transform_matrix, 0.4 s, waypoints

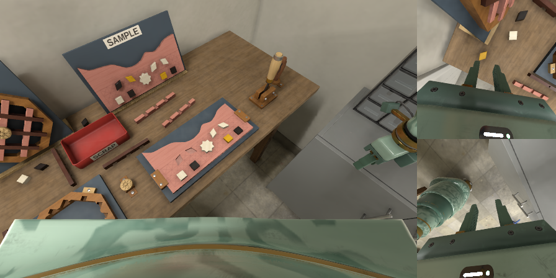R 302 -431 113, -1 0 -100, 30 -95 -1, 38. L 244 694 113, 21 -13 -97, -53 -85 0, 30. Base. Head 0 60. Camera 105 0 586, 50 0 -87, 0 -100 0
right matrix: 0.953 0.303 -0.014 0.302 0.303 -0.953 0.002 -0.431 -0.013 -0.007 -1.000 0.113; gripper: 0.038
left matrix: 0.819 -0.534 0.211 0.244 -0.518 -0.846 -0.129 0.694 0.247 -0.003 -0.969 0.113; gripper: 0.030
base: 0.000 0.000 0.000
head: 0.000 1.051

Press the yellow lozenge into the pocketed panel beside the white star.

right matrix: 0.956 0.293 -0.013 0.302 0.293 -0.956 0.003 -0.431 -0.011 -0.007 -1.000 0.113
left matrix: 0.817 -0.534 0.219 0.255 -0.518 -0.846 -0.129 0.697 0.254 -0.008 -0.967 0.059
base: 0.000 0.000 -0.001
